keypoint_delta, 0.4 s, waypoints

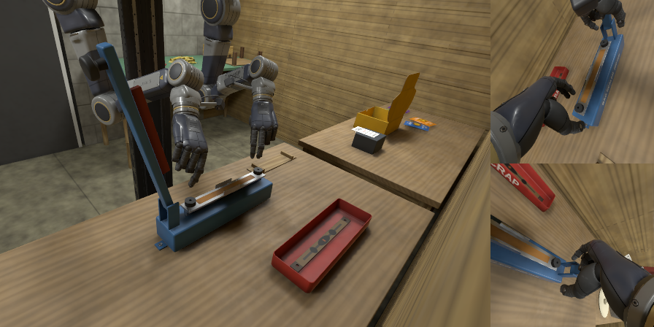R -108 363 559, -26 95 -17, 56 0 -83, 40, tips 14 9 124, 15 84 125, 6 43 73, -10 41 64, -21 38 57. L 66 363 733, 0 100 0, -8 0 100, 61, tips 16 -8 124, 24 -85 125, 6 -85 125, -10 -41 64, -22 -39 58. Base. Camera 1325, 5 50 87, 99 -10 0

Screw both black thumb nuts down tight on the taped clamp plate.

R463488548507499463530499498t500500500i500500500m500500500r500500501l500500501 L467487532474501488525500510t500500500i500500500m500500500r500500501l500500501 B500500500
